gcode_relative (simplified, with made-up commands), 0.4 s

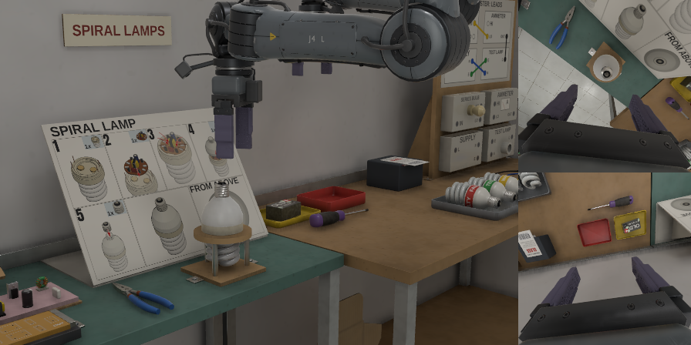R 603 -218 338, 0 0 -100, 0 100 0, 94. L 379 236 231, 0 0 -100, 50 -87 0, 93. Base. Camera -459 988 415, 70 -68 -20, -70 -72 0

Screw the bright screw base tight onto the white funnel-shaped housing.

T2 G91 G1 X-11.5 Y-7.5 Z20.3 A-0.2 B-0.3 C9.3 S93.4
